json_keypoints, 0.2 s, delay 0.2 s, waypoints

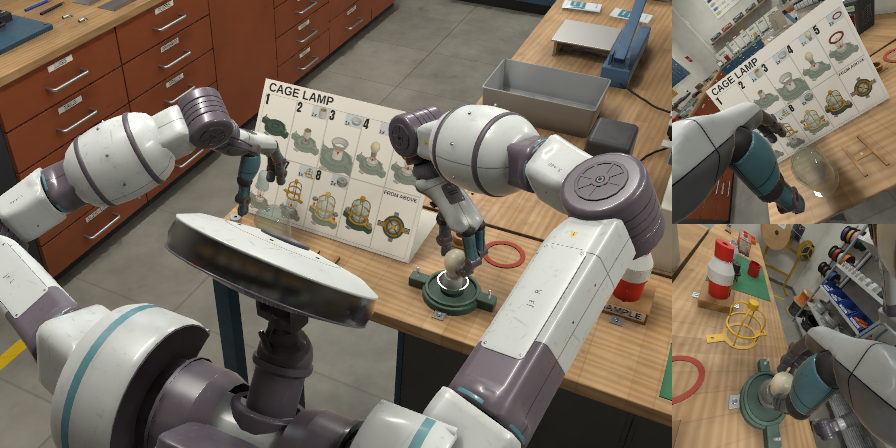R 709 -54 99, 1 1 -100, -54 -84 -1, 35, tips 21 32 153, 34 86 154, 9 88 154. L 678 358 144, 1 0 -100, -100 1 -1, 103, tips 21 4 154, 34 -119 155, 9 -119 154. Base. Camera -391 -361 1021, 71 36 -60, 45 -89 -1
{"right": {"points": [707.6, -54.8, 219.0, 724.1, -30.8, 99.3, 694.2, -77.1, 98.6], "thumb": [21.0, 31.6, 152.9], "index": [33.9, 86.5, 154.3], "middle": [8.9, 87.8, 153.8]}, "left": {"points": [676.4, 358.0, 264.2, 616.3, 358.9, 143.6, 738.9, 357.1, 144.9], "thumb": [21.2, 3.7, 153.6], "index": [34.1, -119.3, 154.9], "middle": [8.8, -119.2, 154.5]}, "base": [0.0, 0.0, 0.000]}

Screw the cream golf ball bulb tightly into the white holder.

{"right": {"points": [709.0, -56.3, 216.7, 729.7, -53.5, 96.7, 688.7, -57.8, 96.6], "thumb": [25.1, 47.6, 148.9], "index": [32.9, 79.5, 152.1], "middle": [8.8, 81.0, 151.9]}, "left": {"points": [677.1, 357.2, 264.9, 616.4, 358.7, 144.6, 738.9, 356.9, 145.1], "thumb": [21.3, 3.6, 153.6], "index": [34.1, -119.5, 154.9], "middle": [8.8, -119.4, 154.4]}, "base": [-0.4, 0.9, -0.001]}
